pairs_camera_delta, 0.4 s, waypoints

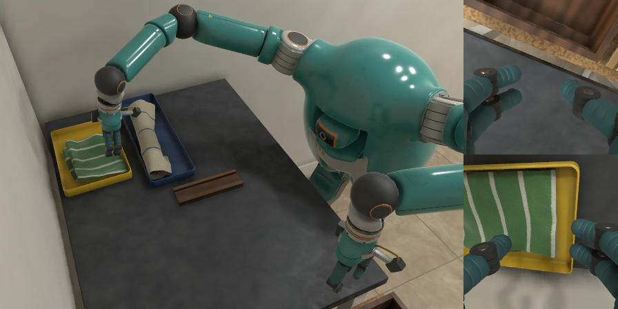R -351 -33 1214, -23 62 75, 39 76 -52, 50, tips 0 -34 145, 12 34 147, -12 33 147. L 219 237 818, -1 74 67, -71 47 -53, 32, tips 0 25 146, 12 -24 146, -12 -24 147. Base. Camera 932, 0 -74 -67

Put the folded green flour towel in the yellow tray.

R: position x=+75 y=-40 z=-45 rotation rx=-4.2 ry=+0.1 rz=-1.0 grip=+1 thumb thumb_x=+0 thumb_y=+0 thumb_z=+0 index index_x=+0 index_y=-1 index_z=+0 middle middle_x=+0 middle_y=+0 middle_z=+0 | L: position x=+0 y=+0 z=+0 grip=+1 thumb thumb_x=+0 thumb_y=+0 thumb_z=+0 index index_x=+0 index_y=+0 index_z=+0 middle middle_x=+0 middle_y=+0 middle_z=+0 | base forward=+0 left=+0 turn_left=+0.0
